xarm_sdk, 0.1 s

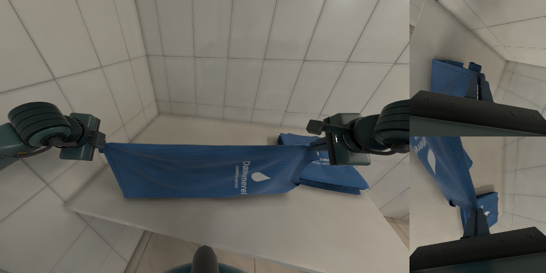R 439 -318 1078, 66 -9 -74, 75 -3 67, 3. L 470 324 1061, 65 20 -73, 75 -4 66, 4. Base. Head 0 36. Camera 117 0 1346, 81 0 -59, 0 -100 0
right.set_servo_cartesian([438.8, -318.3, 1077.6, 138.1, 2.8, 85.4])
right.set_gripper_position(26)
left.set_servo_cartesian([470.2, 324.1, 1060.9, 138.1, -10.1, 96.3])
left.set_gripper_position(33)
base.move(0.0, 0.0, 0.0)
head.move(0.1, 36.0)

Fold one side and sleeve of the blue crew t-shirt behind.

right.set_servo_cartesian([423.7, -317.9, 1084.0, 137.4, 2.7, 85.4])
right.set_gripper_position(12)
left.set_servo_cartesian([457.7, 324.8, 1068.0, 137.4, -10.1, 96.3])
left.set_gripper_position(7)
head.move(0.2, 36.1)
